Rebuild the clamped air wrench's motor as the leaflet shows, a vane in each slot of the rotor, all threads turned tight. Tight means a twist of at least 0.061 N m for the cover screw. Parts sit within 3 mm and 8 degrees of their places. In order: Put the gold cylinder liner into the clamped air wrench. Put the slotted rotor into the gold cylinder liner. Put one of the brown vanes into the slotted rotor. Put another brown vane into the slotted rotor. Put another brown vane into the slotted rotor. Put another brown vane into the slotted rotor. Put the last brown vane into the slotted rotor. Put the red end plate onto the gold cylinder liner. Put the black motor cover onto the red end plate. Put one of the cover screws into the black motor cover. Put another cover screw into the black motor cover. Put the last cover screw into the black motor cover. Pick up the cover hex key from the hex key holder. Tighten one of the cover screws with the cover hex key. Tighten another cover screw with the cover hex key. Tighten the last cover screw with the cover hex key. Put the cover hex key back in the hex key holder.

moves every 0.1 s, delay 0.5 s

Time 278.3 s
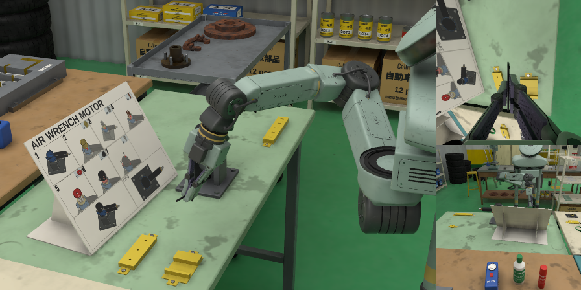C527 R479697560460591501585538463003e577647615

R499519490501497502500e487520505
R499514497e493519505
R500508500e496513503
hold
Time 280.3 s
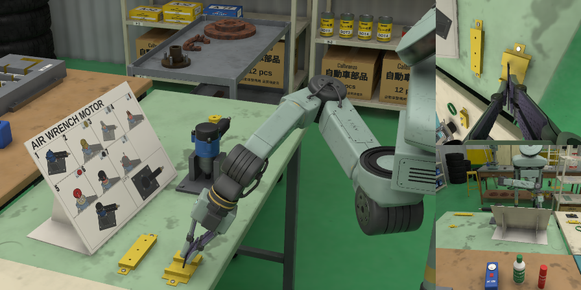C527 R479714541457590502589543484003e558654614

R503506501495505487500
R502506501496503490500
R501507501497502492500
R501507502498501495500
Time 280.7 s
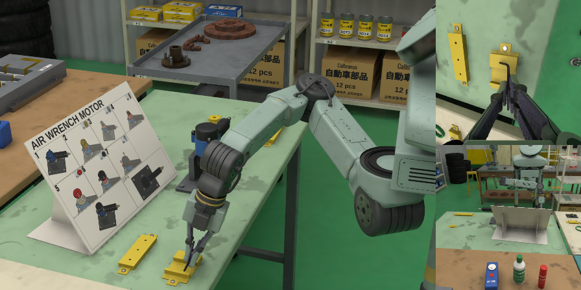C527 R481717541480598500593519470003e550653611

R500506503499500497500
R499505502
R498504502
R498504501503500499500
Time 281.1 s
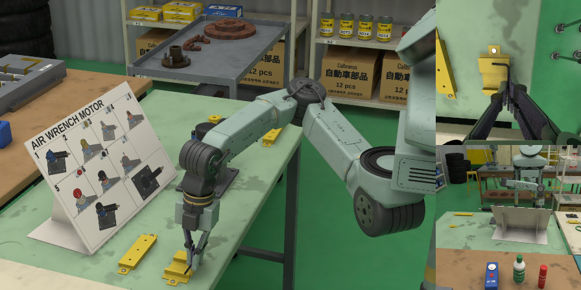C527 R481719541494600496593504464003e546656610

R499503500506500498500
R499502500506500498500
R500501500
hold
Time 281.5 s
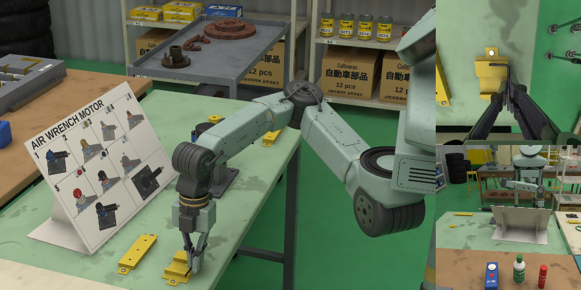C527 R481721542498600495593500464003e545657610

hold
R500500500500500500510
R500500500500500500508
hold
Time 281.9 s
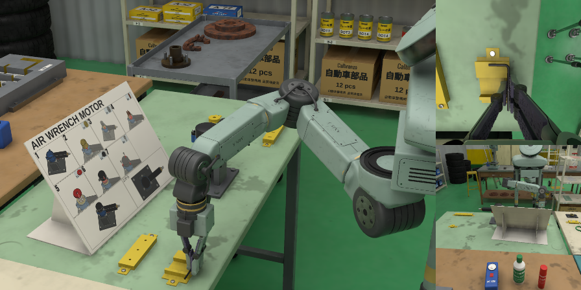C527 R481722542501600501593500464003e542655607

hold
hold
hold
R500495500499500500500
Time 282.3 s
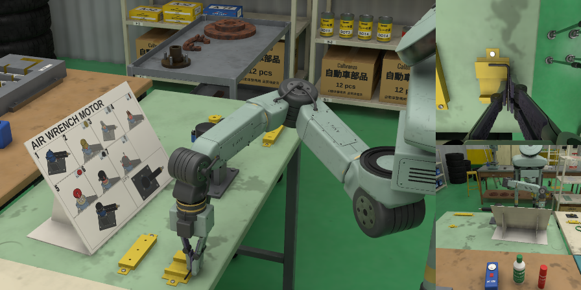C527 R481722542500600501593500464010e542655607

R499490500
hold
R498497501
R496500502
R494500502
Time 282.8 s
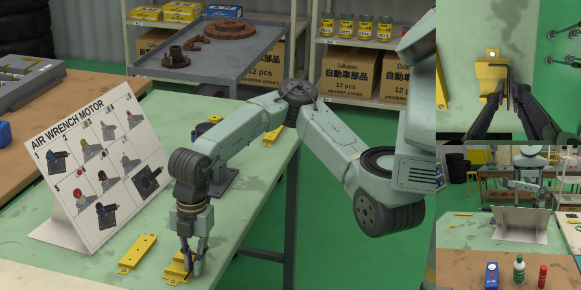C527 R481722542500600501593500464014e542654608

R492500503
R492500503
hold
hold
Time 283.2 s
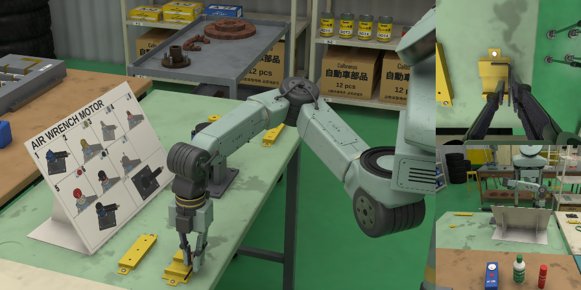C527 R480720542500600500593500464014e542654607

hold
hold
R500494500500500501536
R500487500
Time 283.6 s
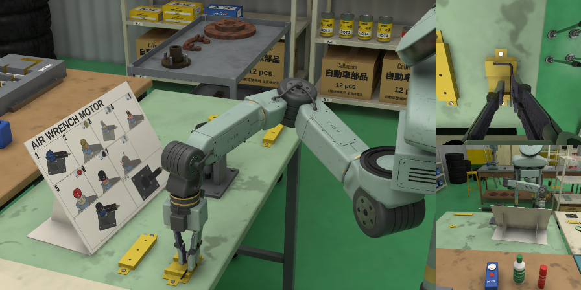C527 R477720543500600500593500464014e541654607

R500475500
R499466501
R500460500e503486496
R500462500
R500471500
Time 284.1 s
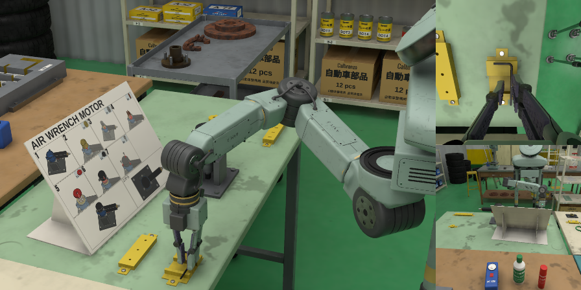C527 R478717543499600500593501464022e542653607

R500481500500500499500
R500491500
hold
R500500500
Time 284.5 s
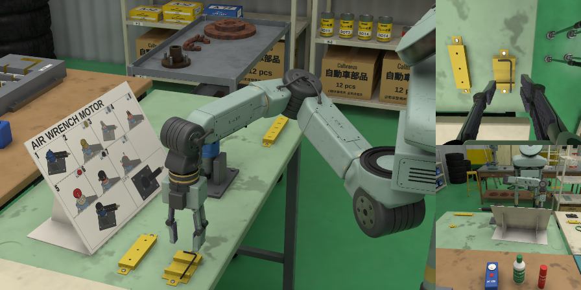C527 R477702543499600500593501464050e543647605

hold
hold
hold
hold
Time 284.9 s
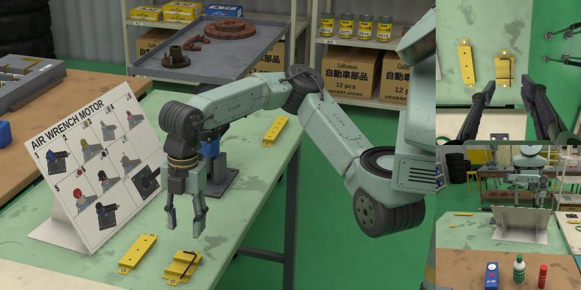C527 R477697543500600500593500464050e543645604

hold
hold
hold
hold
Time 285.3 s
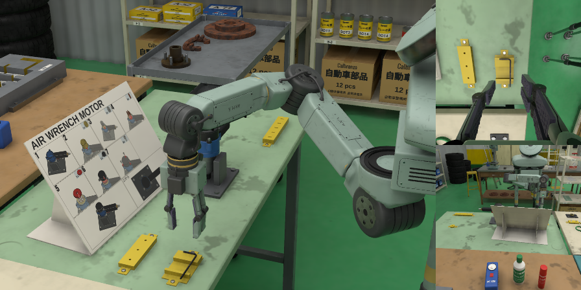C527 R477697543500600500593500464050e543645604

hold
hold
hold
hold
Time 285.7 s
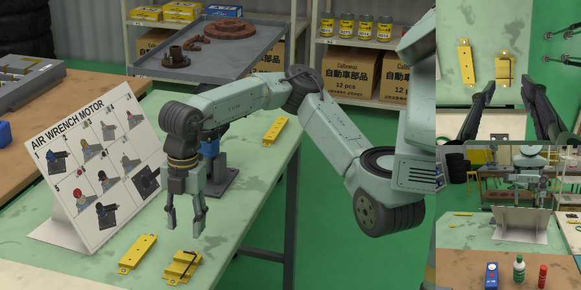C527 R477697543500600500593500464050e543645604

done
